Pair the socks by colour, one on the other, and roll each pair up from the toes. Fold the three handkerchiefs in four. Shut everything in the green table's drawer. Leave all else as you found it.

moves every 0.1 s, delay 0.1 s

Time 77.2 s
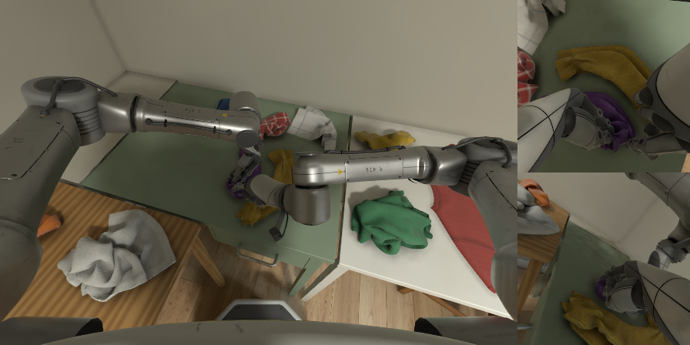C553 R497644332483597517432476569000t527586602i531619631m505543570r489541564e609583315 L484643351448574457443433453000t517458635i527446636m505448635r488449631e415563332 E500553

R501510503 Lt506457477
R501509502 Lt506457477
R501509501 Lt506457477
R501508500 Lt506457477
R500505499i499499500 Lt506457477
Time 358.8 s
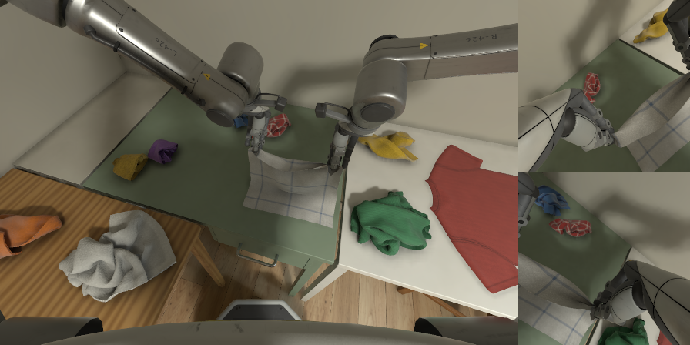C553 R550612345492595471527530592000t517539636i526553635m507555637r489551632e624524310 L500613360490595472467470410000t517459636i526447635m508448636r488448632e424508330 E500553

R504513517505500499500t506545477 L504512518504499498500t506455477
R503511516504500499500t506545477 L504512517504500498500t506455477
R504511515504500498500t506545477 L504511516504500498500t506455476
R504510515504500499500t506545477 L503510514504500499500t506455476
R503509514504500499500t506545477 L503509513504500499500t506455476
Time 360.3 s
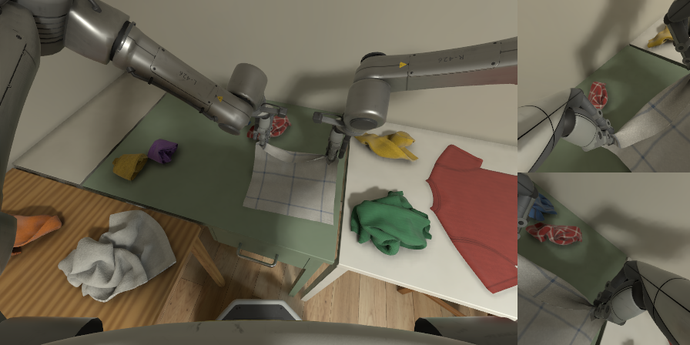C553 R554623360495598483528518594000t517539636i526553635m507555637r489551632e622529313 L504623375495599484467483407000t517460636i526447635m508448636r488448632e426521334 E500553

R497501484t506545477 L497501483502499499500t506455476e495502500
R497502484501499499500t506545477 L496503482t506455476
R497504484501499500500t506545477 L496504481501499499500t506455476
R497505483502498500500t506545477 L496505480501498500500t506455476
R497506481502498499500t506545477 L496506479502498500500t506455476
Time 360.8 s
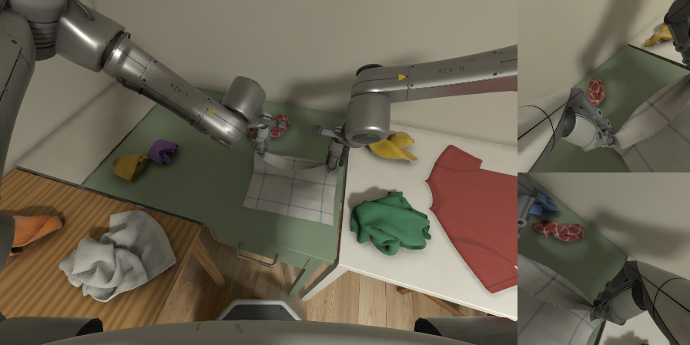C553 R553625352496599486526515595000t517539636i526553635m507555637r489551632e623530312 L503625366496599486468486406000t517460636i526448635m508448636r488448632e422524334 E500553

R496508479502499499500t506545477 L496508477503499499500t506455476
R495510479503499499500t506545477 L495511476503499499500t506455476
R495512479503498499500t506545477 L494513476503498499500t506455476e494517501
R496513480503498499500t506545477 L494514477503498499500t506455476e496518501
R497513481503499499500t506545477 L495514479503499499500t506455476e497520501
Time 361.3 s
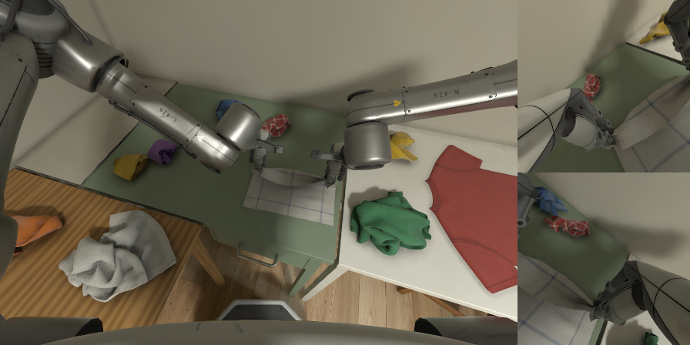C553 R552630342498600491523509597000t517539636i526553635m507555637r489551632e622535314 L501630355498600492471491405000t517460636i526448635m508448636r488448632e418531334 E500553

R496513483503499499500t506545477 L496513482502499499500t506455476e497520501
R496514484503499499500t506545477 L496514483502499499500t506455476e498520501
R497514485503500499500t506545477 L496514485503500499500t506455476e498518501
R497514486503500499500t506545477 L497514486503500499500t506455476
R498513489503500499500t506545477 L497513489503500499500t506455476
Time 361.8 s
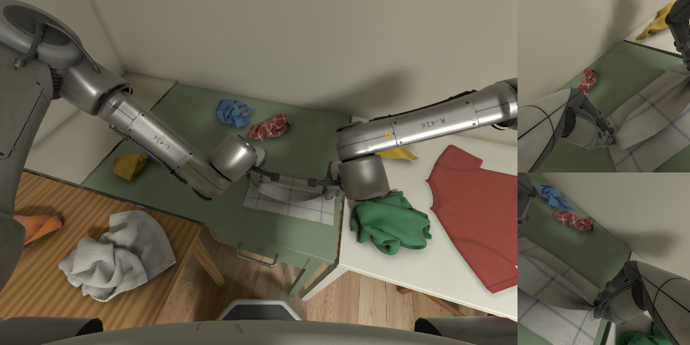C553 R550638334499600496522504597000t517539636i526553635m507555637r489551632e619543317 L499638347499600497472497404000t517460636i526448635m508449636r488448632e417541335 E500553

R498511491503500499500t506545477 L497512491503500499500t506455476
R498510493t506545477 L498511493t506455476
R498510494t506545477 L499510494t506455476
R499509496t506545477 L499509496t506455476
R499507497t506545477 L499507498t506455476
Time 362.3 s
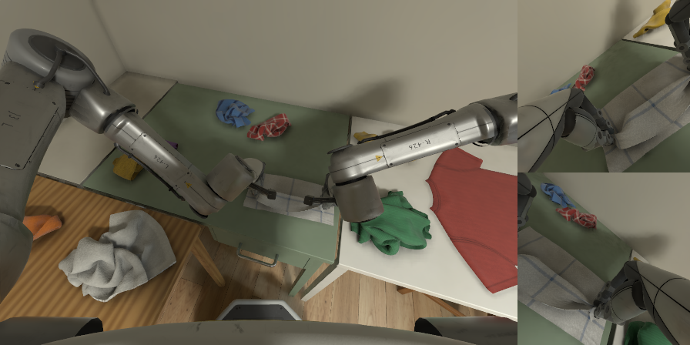C553 R550644331500600499522500598000t517539636i526553635m507555637r489551632e617550318 L498644343500600500472500404000t517460636i526448635m508449635r488448632e416549335 E500553

R499504499t506545477 L499504498t506455476
R499501499t506545477 Lt506455476
Rt506545477 Lt506455476
Rt506545477 Lt506455476
Rt506545477 Lt506455476
Rt506545477 Lt506455476
Rt506545477 L500499500t506455476
Rt506545477 Lt506455476
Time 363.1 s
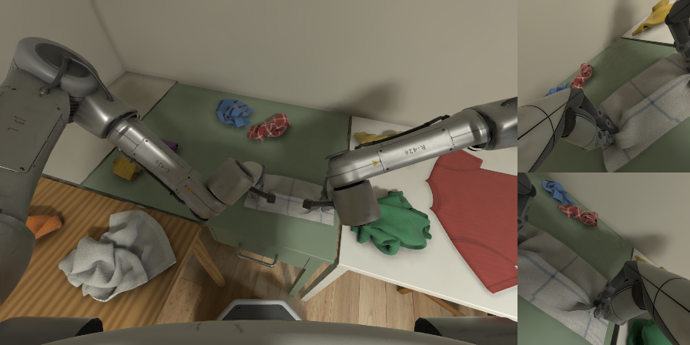C553 R550646331500600500522500598000t517539636i526553635m507555637r489551632e617551318 L498646343500600500472500404000t517460636i526448635m508448636r488448632e416550335 E500553

Rt506545477 L500499500t506455476
Rt506545477 Lt506455476
Rt506545477 Lt506455476
Rt506545477 Lt506455476
R500500498t505539481i495483491m499488493r500503500 L499500498t505461481i494517491m497508495r500497500
R499501497t501516493i499502500m500504498r500512501 L499501497t501484493i498499499m499494499r500492500
R499502497t498490499i501517501m500515500r500522501 L499502497t498510498i500482501m499475502r500479501
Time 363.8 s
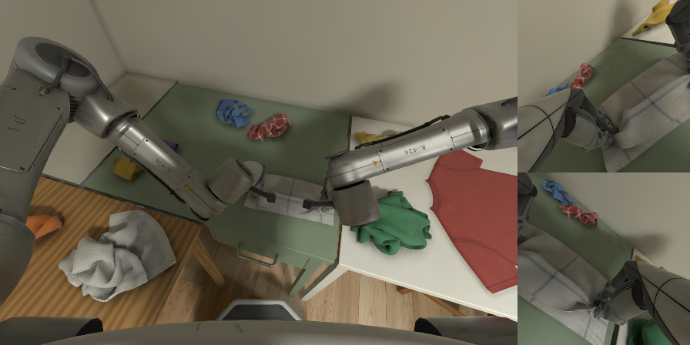C553 R550646330500600500522500598000t517540635i525555636m507556637r489553631e617551318 L498646343500600500472500404000t517459636i526447635m506447636r488447632e416551335 E500553

R499501497t497481499i500520500m499519499r500523500 L499502497t497520499i500476501m500481500r500477501
R499501497t496478500i499520499m499515498r500515499 L498501497t496524500i499480499m499485499r500486499e500500500
R499500496t498489500i499511499m500510499r500507499 L498500496t498512500m500492499r500492499e500499500
R499500496t500498500m500505500 L498500496i499497499m500495500e500500500
R499500496 L497500495t500499500
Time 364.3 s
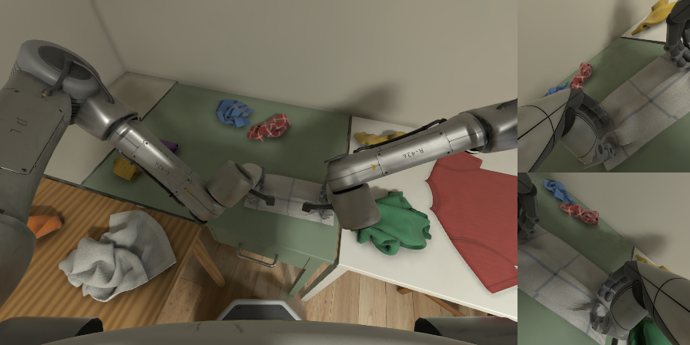C553 R549647329500600499522500598040t514522634i524579635m507578635r489579631e617553318 L498648341501600500472500404040t514478634i525421635m506422635r488422631e416551334 E500553

R499499496 L497500496
R499499496i500499500 L498499496
R499499495 L498499496
R499498495 L498498496
R499498496 L498498496
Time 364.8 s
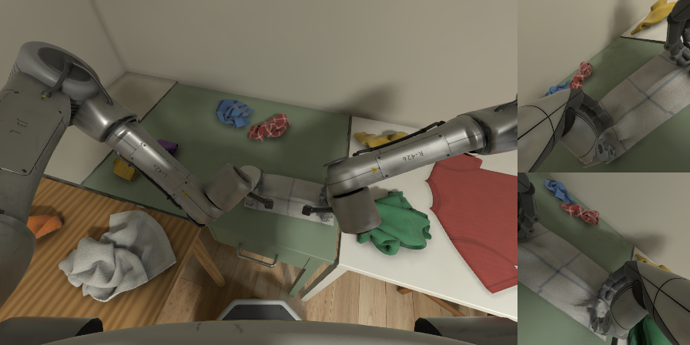C553 R549647327500600500522500598039t514523634i525578635m506579635r489579631e616554319 L497647340500600500473500404039t514477634i525421635m506421635r488421631e415552334 E500553

R499497496 L498497496
R499495496 L499495496
R499491496 L499492496
R499485497e499487502 L499486497
R499479499 L499478498e500481501
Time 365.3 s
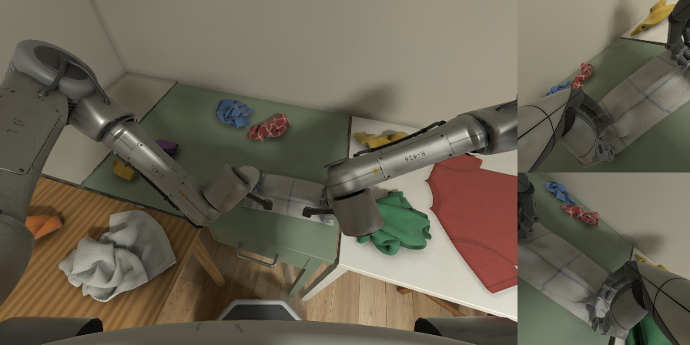C553 R549644326500600500522500598039t514523634i524578635m506579635r489579631e616551319 L496645338501600500473500404039t514477634i525421635m506421635r488421631e414549334 E500553

R504476505499499500500 L497477502500503500500e494475499
R512475514498497501500 L493480506500508500500
R518475519496495501500 L490483509500512500500
R519475522496495501500 L489483509500513500500
R519476522496496501500 L488484509500513500500
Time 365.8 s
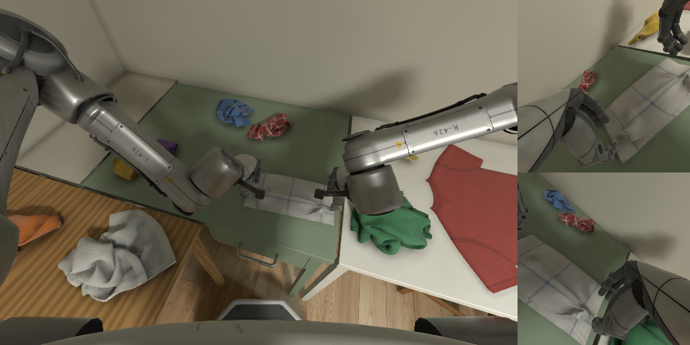C553 R554631332499600496517504598039t514523634i525578635m506579635r489579631e626534310 L493634341500600500460500408039t514477634i525421635m506421635r488421631e407537331 E500553

R520476522496496501500 L488484509500513500500
R514481516 L491487507500509500500
R506490507499499500500 L496494503500504500500
R501498501500499500500 Le500497500
hold
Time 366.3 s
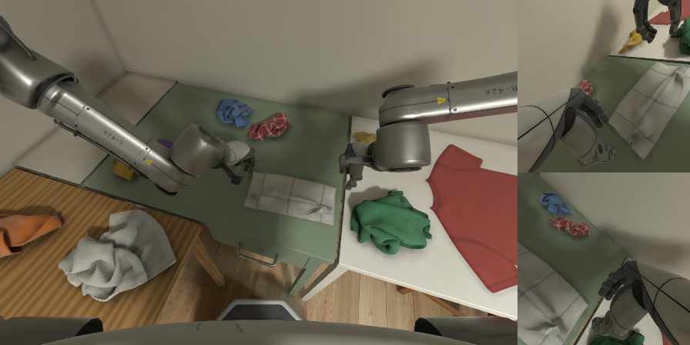C553 R561623340499600491512509599039t514523634i525578635m506579635r489579631e632525302 L489628345500600500446500416039t514477634i525421635m506421635r488421631e401530328 E500553

Li500499500r500501500
R496504498501501500500t501504500i500496500m500497500r500496500 L504502501500497500500t500497500i500502500m500504500r500504500
R490511497502502499500t501505500i500495500m500493500r500495500 L511507505500492500500t501493501i500506501m500505500r500505500
R487516497503503499500i500495500r500495500 L515511508500489500500t501491501i500509501m500505500r500505500
R487517498503504499500t501504500i500495500m500495500r500495500 L515512509500489500500t501496500i500504500m500505500r500505500
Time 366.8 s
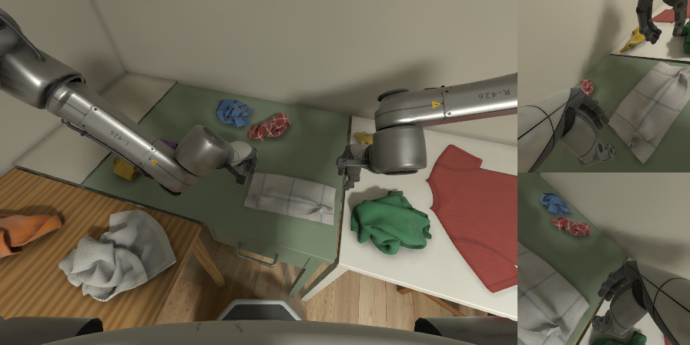C553 R559627340499600493514507599031t515527634i525574635m506574635r489575631e629530307 L492631346500600500453500412031t515472634i525425636m506426635r488425631e406533331 E500553

R488517498503504499500t501503500i500495500m500496500r500495500 L513512507500489500500t501497500i500504500m500505500r500505500e523513510
R490516497503503499500t501504500 L512512505501489500500t500496499i500504499m500501500e522514509
R492516496503503500500m500499500 L509512503501488500500t501488497i499508498m500501499e520516507
R495516497503503500500t501512497i500493498m500497499 L505512502501488500500t500499500i500501500m500501500e516516505
R497515498503502499500t500501500i501500500m500499500 L503512501501492500500t499503501
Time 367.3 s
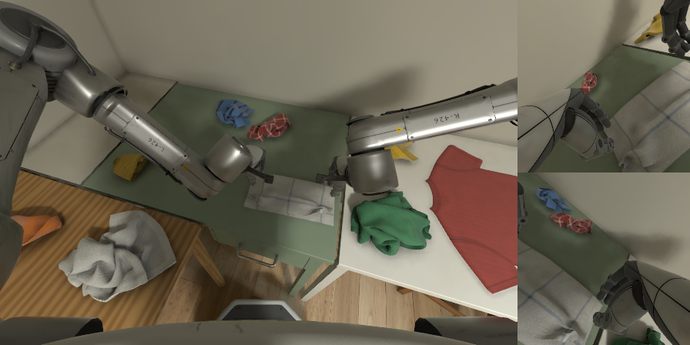C553 R554636339499600498520502598020t516532634i524568635m506569635r489570631e622540314 L499638350500600499473499404013t517462633i524434634m506430635r488431631e417541335 E500553

R498515499t500505499i500497500m500498500e493512507 L501512500
R499515499t499495502i500504501m500501501e494510506 L499512499500499500500
R499515499 L498513498t500501500
R499515499t499496501m500501500 L499514499
R500514499 L500513499
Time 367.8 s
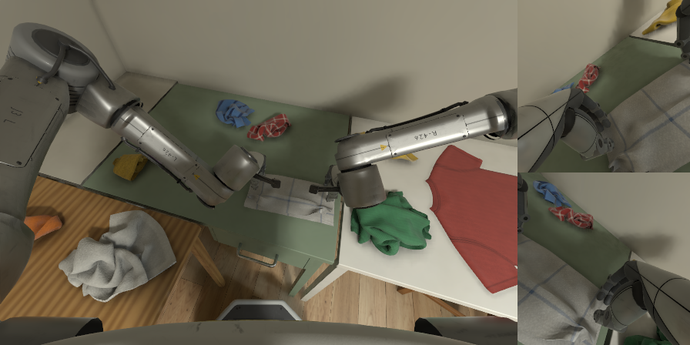C553 R553645339500600500522500598019t516533635i525569635m506568636r489570631e620547316 L499645350500600500478500402020t516467634i525432635m506431635r488431631e419548335 E500553

R500510499 L500509499
hold
hold
L499501499
Li500499500
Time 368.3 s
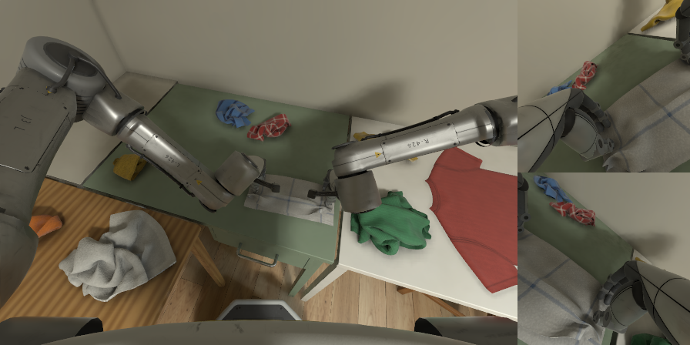C553 R553648339500600500521500598020t516533634i525569635m506569635r489570631e619549317 L499648350500600500478500403019t516467634i525432635m506431635r488431631e419550336 E500553

Rt499496500i500503500m500504500r500503500 Lt499504500i500495500m501496500r500496500
R499501498t499491500i500508500m500509500r500507500 L499501498t499509500i500490500m501491500r500492500
R499501497t498486499i500513500m500514500r500510500 L498501497t498514500i500486500m501486500r500490500
R499501496t497482499i500517500m500516500r500511500 L498500497t497518499i501483499m500483500r500490500
R499500496t497479499i500519499m500518500r500510500 L498500496t496522499i501481499m500482500r500490500
R499500496t497480499i500520499m500518500r500510500 L499500496t497522499i500481499m499482500r500489500
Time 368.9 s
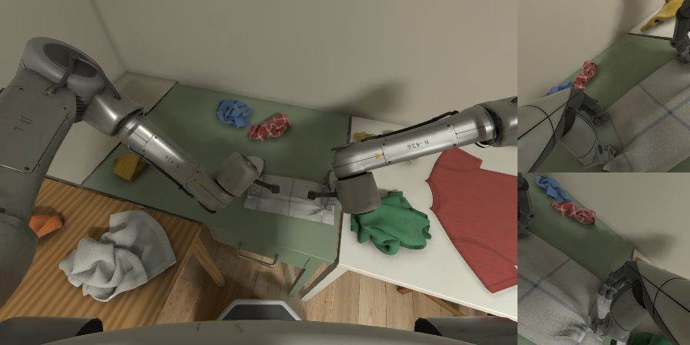C553 R553648338500600500521500598052t513518633i525586635m506586634r489584631e619549317 L499648349500600500478500403055t513484633i525412634m507413634r488417632e419551335 E500553

R499500496t497478498i500517498m500519499r500510500 L499500496t497516499i500492501m499482499r500489500
R499500496t497480498i500510500m500517499r500511500 L499500496t498515499i500497501m499482499r500489500
R498500496t498484498i500503501m500506500r500511500 L498500496t498513499i500497501m500483499r500490500
R498499496t499495501i500502502m500501502r500511500 L498500496t499506501i500493501m500485499r500490500
R498499496t500504502i500503501r500509500 L498500496t500500501i500492500m500489499r500491500e500499500
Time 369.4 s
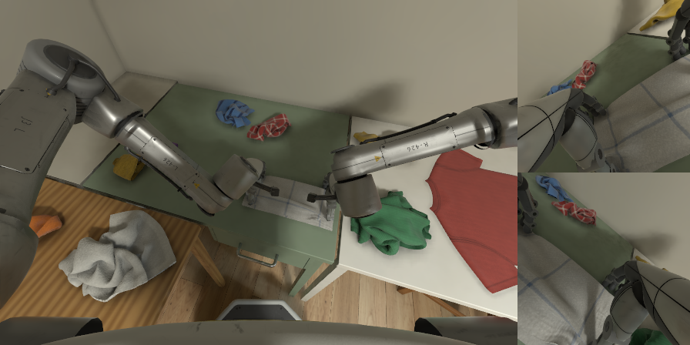C553 R553649336500600500522500598099t509490631i525603635m506606634r489601632e619550317 L498648348500600500478500402099t509507632i525398636m506386633r488399632e418551335 E500553

R499499495 L499500496i499493500m500504502e500499500
R499500495t501504501 L499500496t500496501i499499500m500506502r500499500e500500500
R499500496 L499499496t500492501i500506500m500507502r500504500
R498500496t500501501 L498500495t500487502i500510501m500506502
R498500496m500498500 L498500496t500485501i500509501m500507501
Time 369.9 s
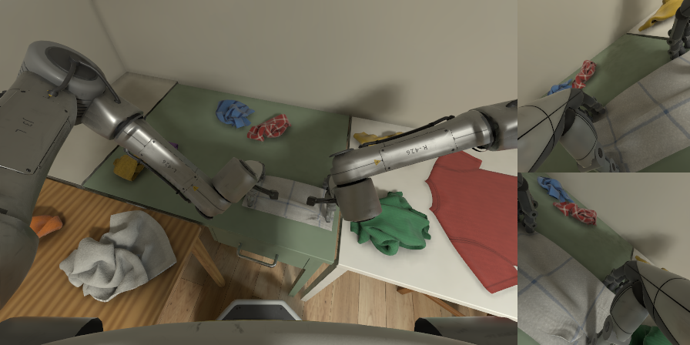C553 R552649335501600500521500598094t510496633i525606635m506607635r489606632e619551317 L498649346500600500478500403087t511497635i525399636m506389635r488397632e418552335 E500553

R499500495m500498500 L498500496t500492500r500502500
R499500495m500498500 L499501496t499499500i500501500r500502500
R499500496m500498500 L499501495t499502499i500501499m500503500r500504500
R499500496m500497500 L499501495t499503499m500503500r500504500
R499500496 L498501495t499503499i500500499
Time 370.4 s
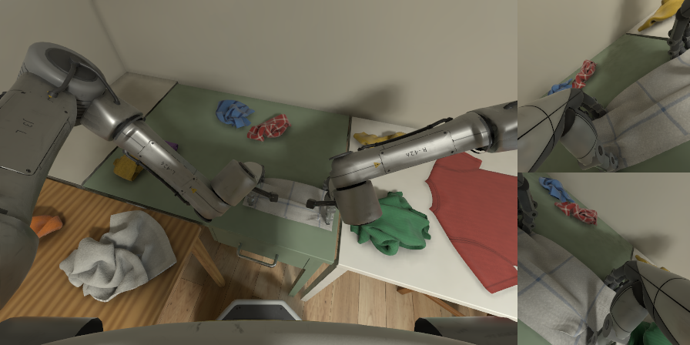C553 R552649333500600500521500598093t510497634i525606635m506606635r489606632e619552317 L498649344500600500478500402077t512492634i525403636m506394635r488402632e418552335 E500553

R499500496 L498500495t499501500i500501500m500504500r500503500
R498499495 L498500495r500503500
R498499495 L499500496
R499500496 L499500496t500501500
R499500497 L499500496
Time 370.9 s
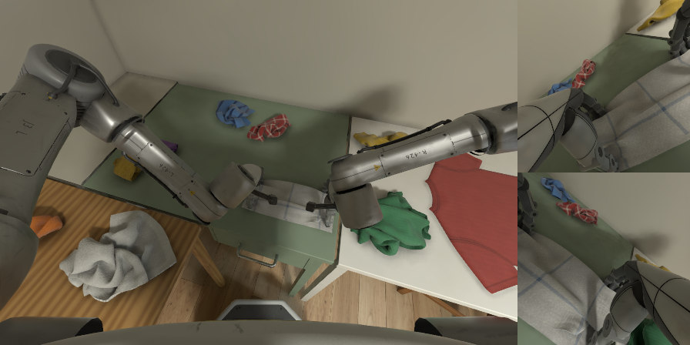C553 R552649331500600500521500598093t510497634i525606635m507605635r489606632e618552317 L497649343500600500478500402077t511493634i525404636m506397635r488405632e417553335 E500553

R499500496m500499501 L499500496e501498501
R499500496 L499500496
L499500496
R499500498
hold
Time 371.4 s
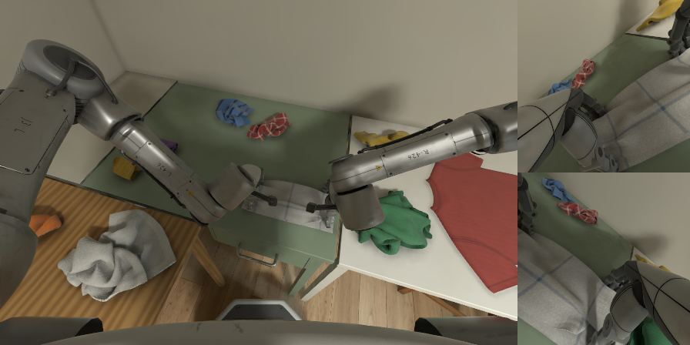C553 R551648330501600500521499598093t510497634i525606635m506606636r489606632e618552317 L497648341500600500478500402077t511494634i525404636m506397635r488405632e418551335 E500553

hold
R499499499m500498500 L499499499
R499493499 L499493499
R500486499 L500485500
R500481499m500501500 L500481499t499504500i500496500m500502501r500494500
R499481499 L499482498500501500500t499508499i500492500m500499500r500490500e498484500
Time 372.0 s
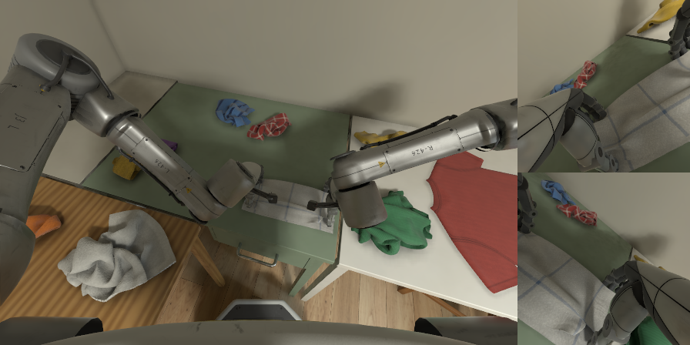C553 R552643330500600500522500598092t510497634i525606635m506605636r489606632e619548317 L497643341500600500478500402078t511495634i525403636m506398635r488404632e417548335 E500553

R500482500499499500500 L498483500500507500500t499509499i500491500m500496500r500490500e492481499
R502483502498498501500 L497484501500513500500i500495500e488479496
R504483504497498501500 L495486501500516500500e483481494
R507482505497498500500 L492486502500516499500e478480492
R509482506498497500500 L489486503500516499500
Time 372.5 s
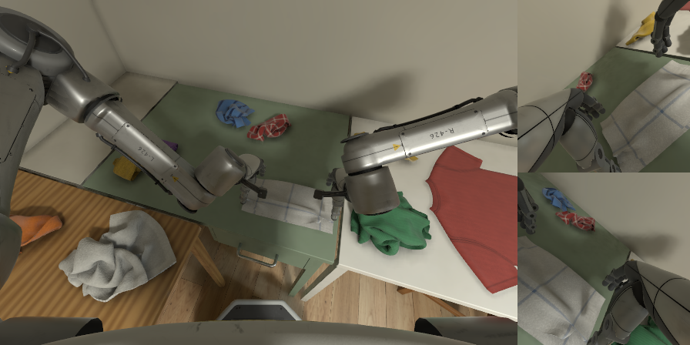C553 R553635331500600496519504598093t510497634i525606635m506605636r489606632e623539313 L495636342500600500457500410093t510504633i525394636m506394635r488394632e410538333 E500553

R511483508498497501500 L487485504500516500500
R513484509498497501500 L485487504500516500500
R515483511498498500500 L484488505500516500500
R517483512498498500500 L482489506499516500500
R516484513498497501500 L482490506499514500500
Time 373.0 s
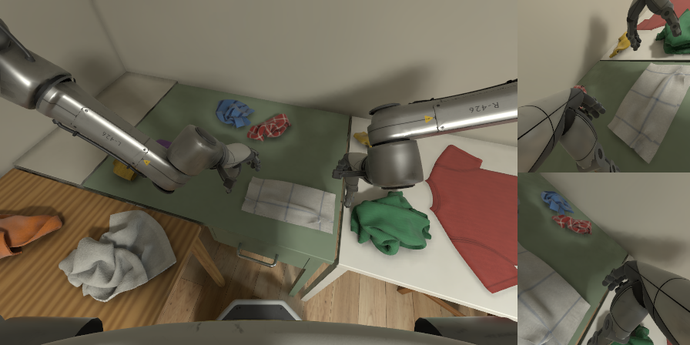C553 R561626337499600492514508599093t510497634i525606635m506605636r489606632e631528303 L487629345500600500432500427093t510504633i525394636m506394635r488394632e397528326 E500553

R510490508 L488493504500509499500
R504496502
hold
hold
hold
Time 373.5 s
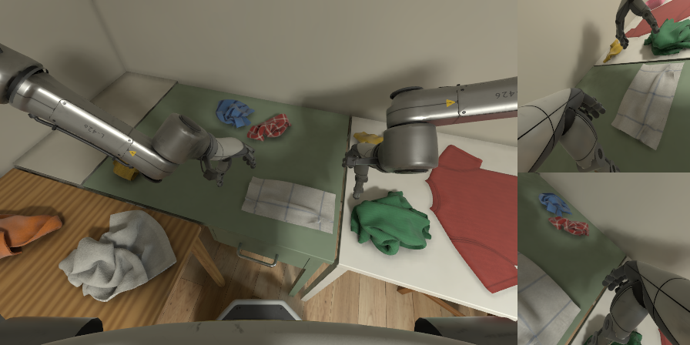C553 R564624339498600491512509599093t510497634i525606635m506605636r489606632e634525299 L485628346501600500426500432093t510504633i525394636m506394635r488394632e394526323 E500553

hold
R500500498
R500500498500500499500
hold
hold
R496501490498500499500i500498500m500499500r500499500 L510500497500507500500t501497501i500501500m500502500
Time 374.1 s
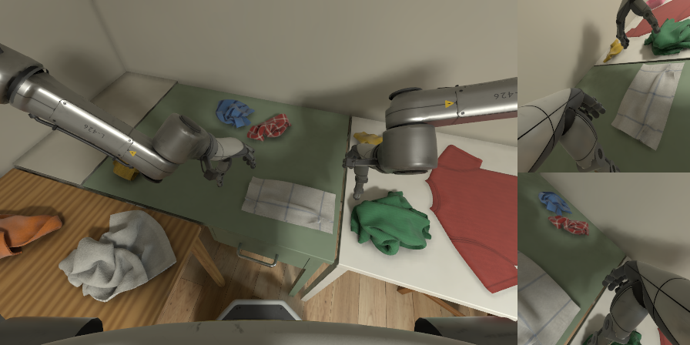C553 R564624339499600491512509599093t510497634i525606635m506605636r489606632e634526299 L485628346501600500427500432093t510504633i525394636m506394635r488394632e394526323 E500553

R492502481497501497500t501504500i500494500m500495500r500495500e491500511 L521500495500514500500t501493501i500504500m500505500r500504500e520495511
R491503478496501497500t501507500i500491500m500492500r500492500e487500515 L526500494500517500500t502490500i500507500m500508500r500507500
R491504480496501496500t502509500i500490500m500490500r500490500e488504516 L525501494500517500500t502490500i500509500m500510500r500510500
R491504481496500496500t502510500i500490500m500490500r500490500e489505515 L523501494500516500500t502491500i500510500m500511500r500510500
R491504480496500497500t502510500i500490500m500490500r500490500 L523502494500516500500t501496500i500510500m500510500r500510500
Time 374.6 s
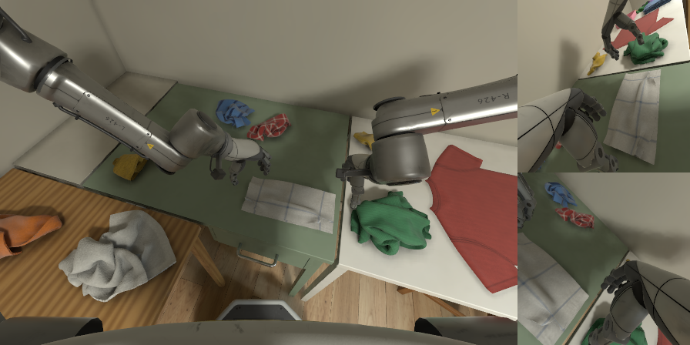C553 R560626329505599485514515598070t511507634i525593635m506594636r489595632e628527306 L497628344500600500410500456068t512491634i525406636m506407635r488405632e405523328 E500553

R491503482496501497500t502510500i500490500m500490500r500490500 L522502494500517500500t501497500i500504500m500505500r500504500
R492504483496501496500t502510500i500490500m500489500r500490500 L522503494500517499500t500497500i500504500m500503500r500504500
R492505485495500496500t502510500i500489500m500489500r500489500 L521504494500517499500t500501500i500500499m501500500r500503500
R492505486495500496500t502509500i500495500m500494500r500490500 L520505494500516500500t500492500i500505500m500503500
R493504488496501497500t501508500i500495500m500495500r500495500 L519505494500516500500t500499500i500501500m500501500
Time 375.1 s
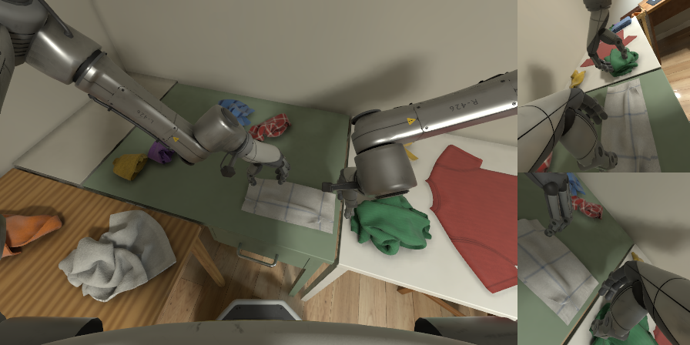C553 R556628320511597477516521596038t514523634i525577635m506578636r489578632e621530314 L509631341500600500401500485058t512487634i525412635m507413635r489412632e418524333 E500553

R494505488496501497500t500503500i500496500m500496500r500497500 L519505494500517500500t500497500i500502500m500502500
R494505490496501496500t500499500i501500500m500499500 L518506494500517500500t500501500i500499500m500499500
R495505492496500497500t500506499i500496499m500497499 L518507494500516499500
R495505494498500498500t500501500i500499500m500499500 L518511494500513499500m500499500
R495506494t500503500i500498500m500498500 L519516493500511500500
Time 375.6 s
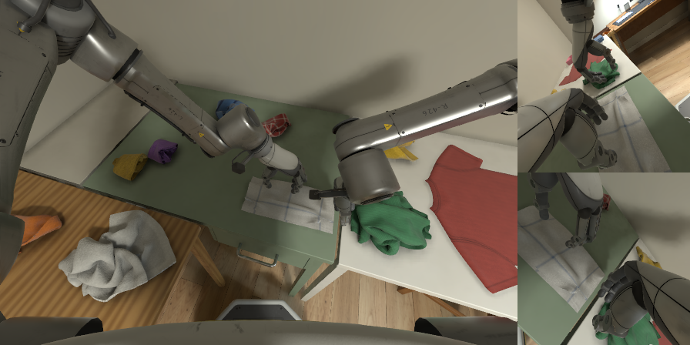C553 R554631315515594471518526595028t515529634i525573635m506573635r489575632e615534319 L519635338500600500401500515056t513485634i525413635m506413635r489412632e431526336 E500553

R496506494t500499500i500501500m500501500 L516519494500510500500
R496506495 L512520495500508500500
R495506496t500499500i500501500m500501500 L506517497500505500500
R494507497 L501514499
R494507497 L499511499
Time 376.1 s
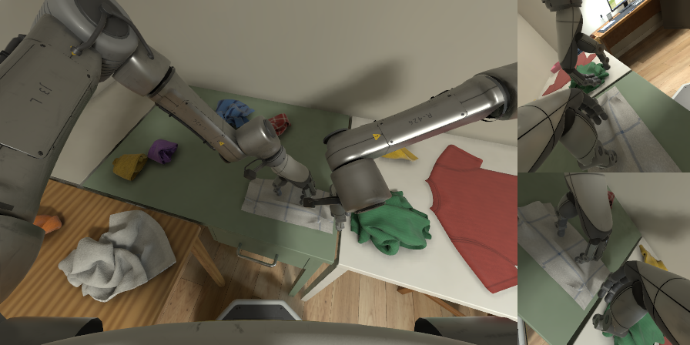C553 R552635313516594471518526595030t515528634i525574635m506574635r489575632e612538322 L524645336499600499404500527056t513485634i525413636m506413635r489412632e439535338 E500553

R494507498 L499509499
R495507499 L499507499
R496507499 L499506499
R497504499 L499503499
hold
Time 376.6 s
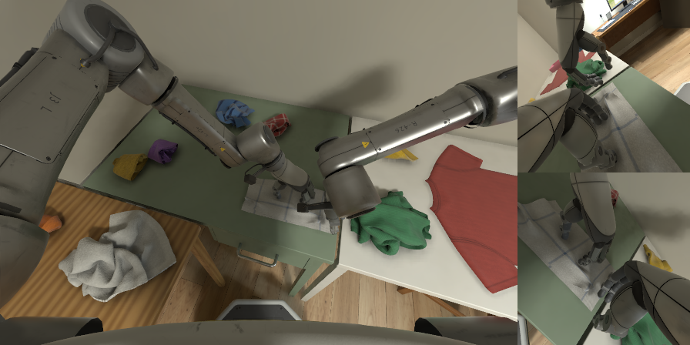C553 R550639313516594471518526595030t515528634i525574635m506574635r489575632e609542324 L525648337500600499404500527055t513485634i525413635m506413635r489413632e439538338 E500553

hold
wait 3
R500499500 Li501500500
R500499501
R499499500 Lm500500501
hold
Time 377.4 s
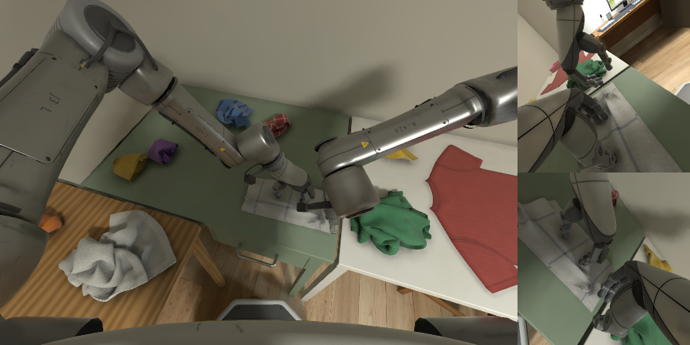C553 R550639314516594471518526595030t515528634i525574635m506574635r489575632e610542324 L525648337500600499404500527055t513485634i525414635m507414635r489413632e438538338 E500553

R499499499
R499500500
R498505501 Lm500499501
R496510502 Li500499500
R496512502
R497510501 Li499499500
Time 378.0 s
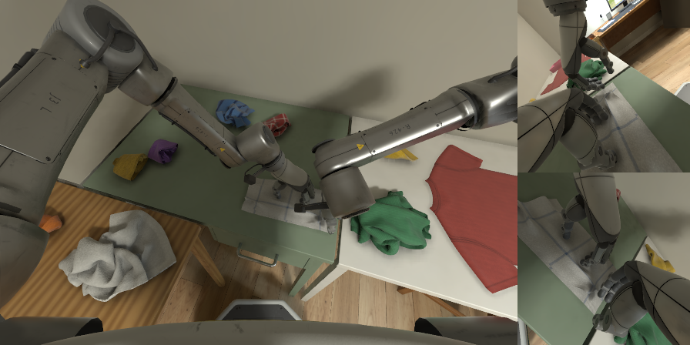C553 R549643315516594471518526595030t515528634i525574635m506574635r489575632e608545325 L525648337500600499404500527056t513485634i525413635m507414635r489413632e438539338 E500553

R499508500
R500507500
R500505500
R499503499
R499501498 Lt500499499
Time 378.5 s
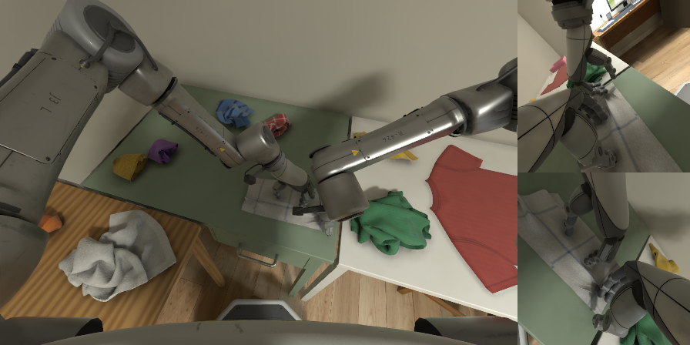C553 R548646315516594471518526595030t515528634i525574635m506574635r489575632e608547325 L525648337500600499404500527056t513485634i524413635m506414635r489413632e438539338 E500553

R500500497
R501499495
R502499494 Li501500500
R502500494 Lt500501501
R503500494
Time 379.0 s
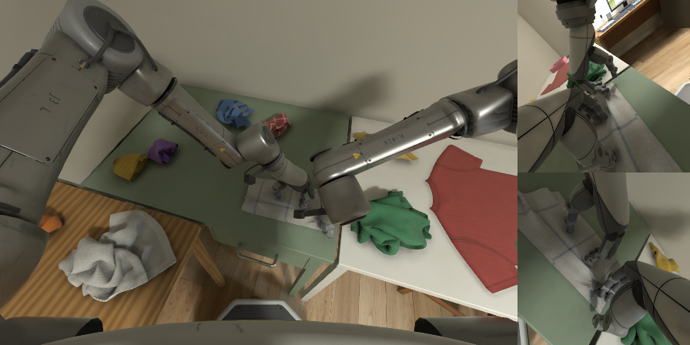C553 R549646313515594471518526595030t515528634i525574635m506574635r489575632e608548325 L525648337500600499404501527055t513485633i525413635m507414635r489413632e438539338 E500553

R503499494 Lm500498501
R503499493
R503499493 Li500500501
R503499494
R504499495
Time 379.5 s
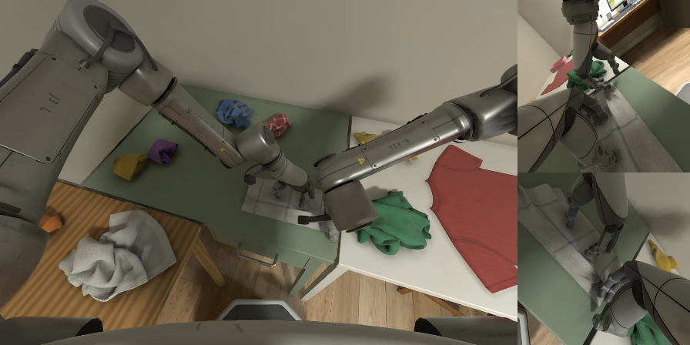C553 R551646310515594471518526595030t515528634i525574635m506574635r489575632e610548324 L525648337500600499404500527055t513485634i525413636m507413635r489413632e438539338 E500553

R504500494 Lm500498501
R505500494e502498498
R505499494 Li499500500
R505499495
R504499496 Li500500499
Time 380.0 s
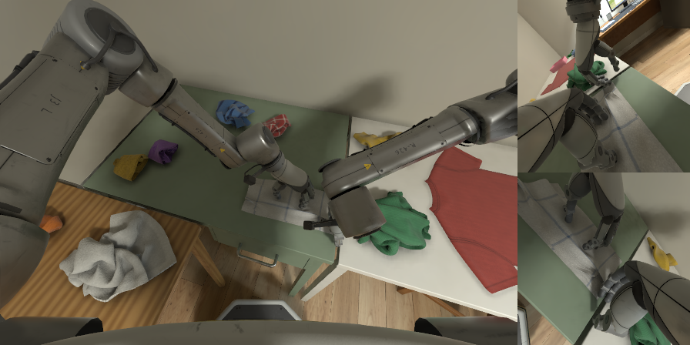C553 R554647307515594471518526595030t515528634i525574635m506574635r489575632e612548322 L525649337500600499404501527055t513485634i525413636m506413635r489413632e438539338 E500553

R503495497
R502491498
R502486499
R502483499
R502482500
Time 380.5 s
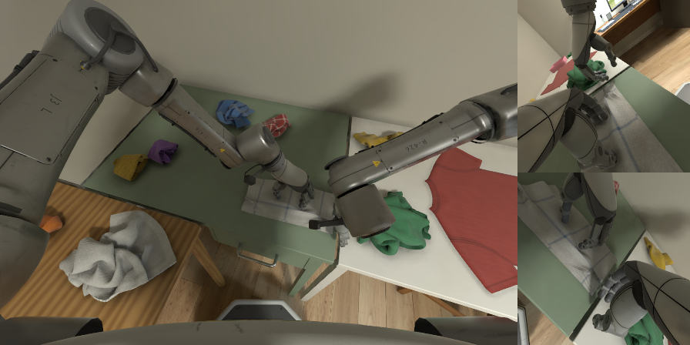C553 R556642307515594471518526595030t515528634i525574635m506574635r489575632e614544321 L525649337500600499404500527055t513485634i525413635m507414635r489413632e438539338 E500553

R503482502
R505482505 Lm500497501
R507482506
R508480508
R507480509
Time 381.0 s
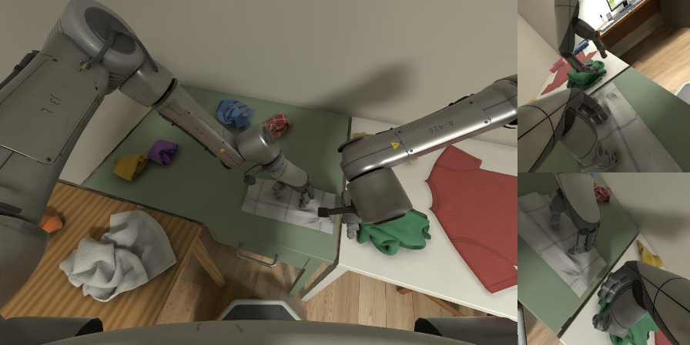C553 R559632310515594471518526595030t515528634i525574635m506574635r489575632e619534316 L525649337500600499404500527055t513485634i525413635m507413635r489413632e438539338 E500553

R504487506
R501495502
hold
Lt500500499
R498501500
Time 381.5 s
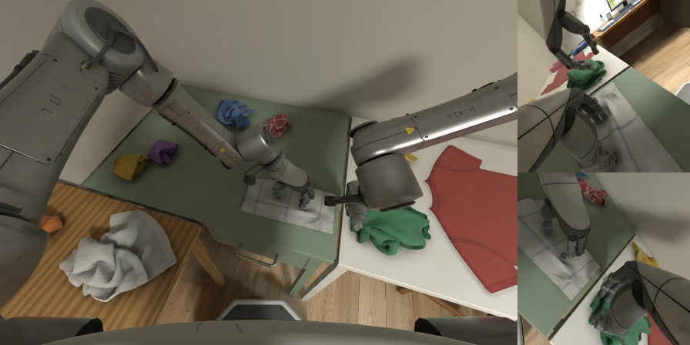C553 R560629312515594471518526595030t515528634i525574635m506574635r489575632e622530313 L525649337500600499404500527055t513485634i525413635m507413635r489413632e438539338 E500553

R491508501
R483516503
R480519504 Lt500500501
R481517504
R485515502
